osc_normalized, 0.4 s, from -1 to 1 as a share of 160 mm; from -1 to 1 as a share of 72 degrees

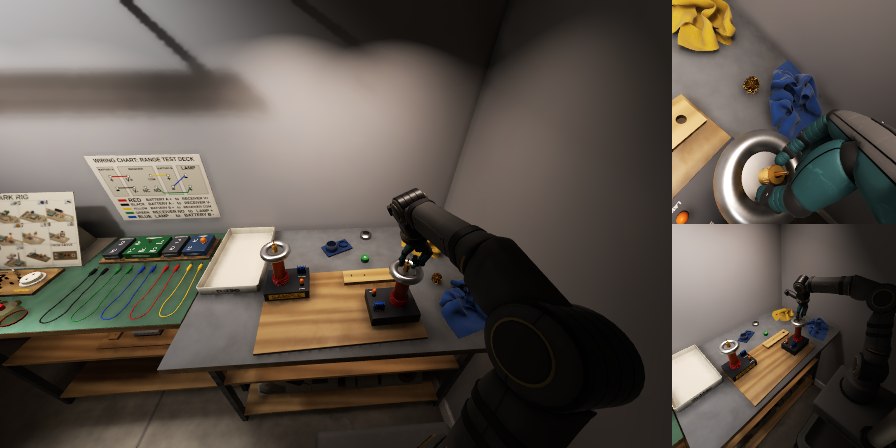R 470 -76 1063, 9 30 -95, 4 -95 -29, 14, tips 13 21 104, 13 58 106, 5 37 60. Base. Head -3 34. Camera 28 153 1511, 82 -5 -56, -6 -100 0

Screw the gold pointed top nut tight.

[0.008, 0.010, 0.002, -0.030, 0.045, 0.698, 0.65, 0.000, 0.000, 0.000, 0.000, 0.000, 0.000, 0.004, -0.007, 0.008, 0.000, 0.000, 0.000, 0.000, 0.000]
